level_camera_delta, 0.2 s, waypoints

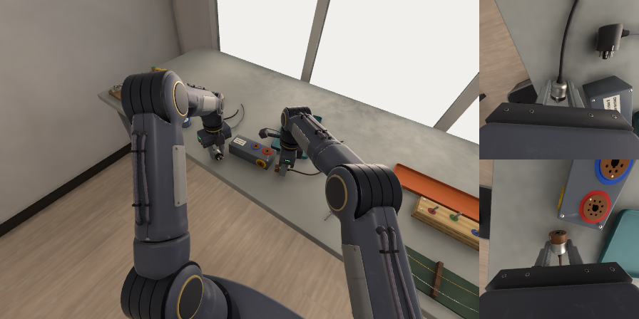R 155 627 510, -2 100 0, 21 0 98, 30. L -86 632 589, 1 100 -2, 84 0 54, 30. Camera 655, 0 75 66, 100 0 0

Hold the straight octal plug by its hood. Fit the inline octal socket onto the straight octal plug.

R497454499499503503470 L500475500500500500470
